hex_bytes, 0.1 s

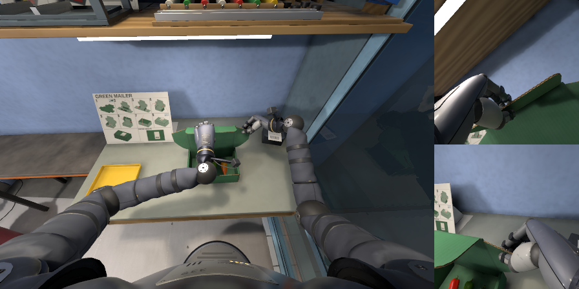R 129 493 501, -71 71 -3, -5 0 100, 0, tips 15 39 124, 21 51 126, 4 52 125, -13 50 122, -27 49 109. L -32 436 447, -4 57 82, 3 82 -57, 2, tips 16 -36 124, 22 -53 125, 3 -53 125, -13 -53 122, -28 -53 109. Base. Head 0 50. Camera 704, 0 77 64, 100 0 0

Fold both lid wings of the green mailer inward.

800800800800800800FFF800800800800800800800800800800800800800800800800800800800800800DB180083B8008057AC8008017AD8008017AD7F98027AB800800800800800800
